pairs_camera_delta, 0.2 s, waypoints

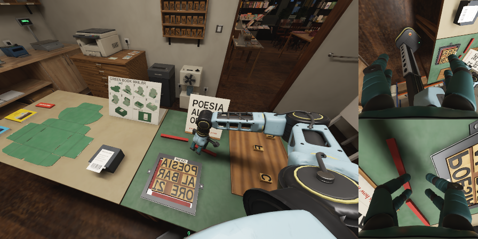R 111 160 664, 0 72 69, -65 52 -55, 28, tips 19 -22 131, 19 22 131, -19 22 131, -19 -22 131. L -474 279 149, 36 54 76, 28 -84 47, 112, tips 19 66 131, 19 -66 131, -19 -66 131, -19 66 131. Base. Camera 654, 0 -72 -70

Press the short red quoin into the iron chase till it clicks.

R: position x=+38 y=-18 z=+20 rotation rx=+0.5 ry=-7.5 rz=-7.4 thumb thumb_x=+0 thumb_y=+0 thumb_z=+0 index index_x=+0 index_y=+0 index_z=+0 middle middle_x=+0 middle_y=+0 middle_z=+0 ring ring_x=+0 ring_y=+0 ring_z=-1 | L: position x=+1 y=+0 z=+0 rotation rx=+0.1 ry=+0.3 rz=+0.4 | base forward=+0 left=+0 turn_left=+0.0
